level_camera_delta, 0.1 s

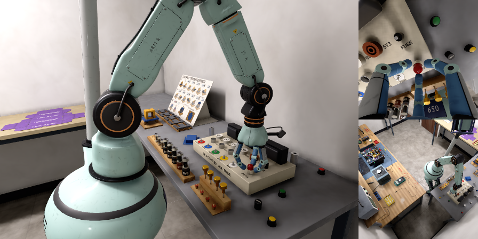R 225 405 639, 0 100 -1, -56 0 -83, 31, tips 0 -24 147, 20 11 146, -20 13 146. Base. Camera 493, -2 33 94, 100 5 0

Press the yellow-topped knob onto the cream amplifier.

R499500500500500500503t500499500i501501500m497501500 B500500500
